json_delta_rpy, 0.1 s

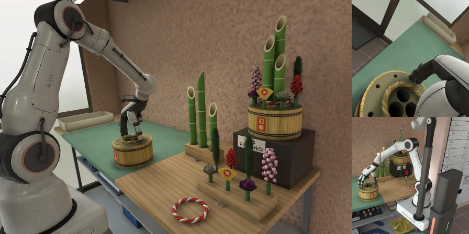R 569 233 138, -2 0 -100, 17 99 0, 133, tips 22 -10 177, 34 143 178, 9 147 178, -14 57 89, -31 56 80. Base. Camera -79 -586 461, 76 61 -23, 61 -79 -7

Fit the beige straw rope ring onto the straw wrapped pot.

{"arm": {"position": {"x": 0.1, "y": 0.1, "z": 11.5}, "grip": 0.96, "middle": {"middle_x": -0.1, "middle_y": -1.6, "middle_z": -0.4}}}
